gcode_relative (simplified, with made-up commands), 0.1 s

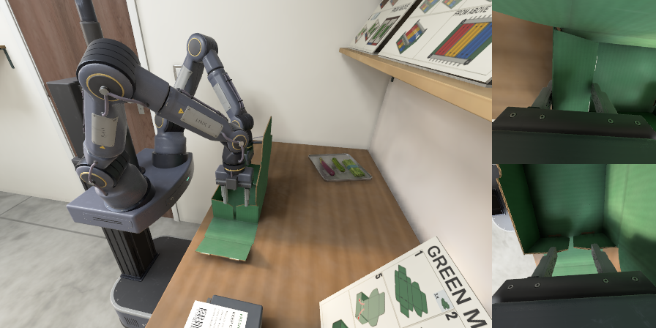R 441 -121 912, 1 0 -100, 100 0 1, 60. L 435 97 871, 11 -7 -99, -1 -100 7, 60. Base. Camera 593 -679 1381, -18 85 -50, 98 21 0

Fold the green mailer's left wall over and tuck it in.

T1 G91 G1 X0.0 Y0.0 Z0.0 A0.0 B0.0 C0.0 S60.2
T2 G91 G1 X0.0 Y0.0 Z0.0 A0.0 B0.0 C0.0 S60.0
